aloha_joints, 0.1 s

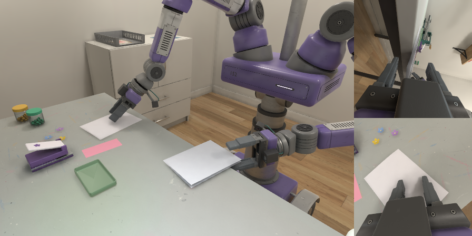R joints -8 66 -33 99 20 -25 5, 588 -320 770, 61 -33 -71, -48 -88 0, 42. L joints 93 110 51 116 -58 -13 6, 459 113 759, 86 -49 -14, 12 -7 99, 66. Torso joints 213. Camera 920 390 1151, -60 -65 -47, -74 67 1
[1.620, 1.923, 0.883, 2.032, -1.014, -0.227, 0.103, 0.70, -0.145, 1.148, -0.579, 1.726, 0.342, -0.437, 0.095, 0.45, 0.213]

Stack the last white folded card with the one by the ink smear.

[1.620, 1.922, 0.882, 2.033, -1.013, -0.228, 0.102, 0.28, -0.141, 1.154, -0.577, 1.721, 0.340, -0.432, 0.095, 0.45, 0.213]
